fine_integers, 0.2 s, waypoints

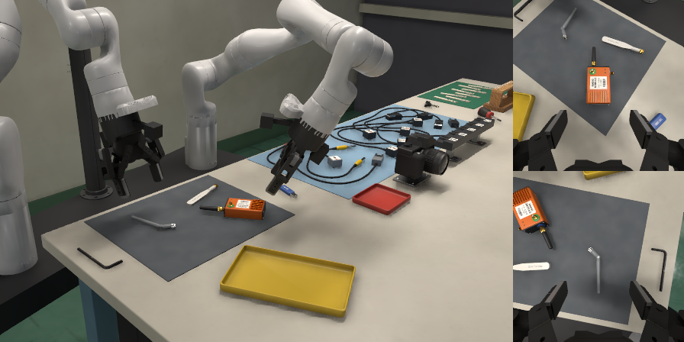R 310 -184 90, 34 -1 -94, -1 -100 0, 85. L 515 -7 87, -46 -21 -87, -41 91 0, 85. Camera 973 -827 520, -48 78 -41, 85 53 2
30998,-18394,8986,30876,-123,5475,8530,51546,-690,8693,5479,-25674,1487,8538

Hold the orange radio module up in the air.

31000,-18381,8846,30893,-27,5474,8533,51478,-685,8529,5505,-25670,1485,8540
